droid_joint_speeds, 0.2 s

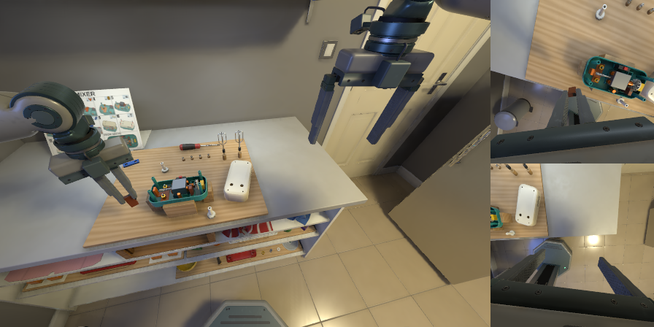R joints 126 47 -92 118 -57 100 -107, 451 -224 1194, 0 0 -100, 0 -100 0, 128. L joints 113 69 -99 136 104 -93 103, 408 334 1025, 0 0 -100, 60 -80 0, 19. Torso joints 678. Base. Camera 137 1 1408, 73 0 -69, 0 -100 0

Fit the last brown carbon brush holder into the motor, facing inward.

[0.01, 0.00, 0.00, 0.00, 0.01, 0.00, 0.00, 0.00, 0.01, -0.37, 0.16, -0.26, 0.15, -0.03, -1.37, 1.00, -0.002, 0.000, 0.000, 0.00]
